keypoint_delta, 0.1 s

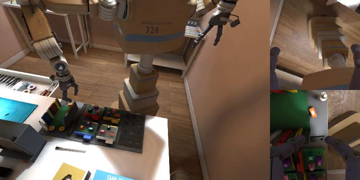R -300 584 464, 1 100 1, 25 -1 97, 36, tips 0 -26 146, 0 26 147. L 381 251 588, 0 100 0, -93 0 -38, 126, tips 0 75 146, 0 -74 147. Base. Camera 689, 8 72 69, 99 -11 0

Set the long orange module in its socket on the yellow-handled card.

R475531502516499494482499507i500501500 L500500500499500500499500500 B500500500
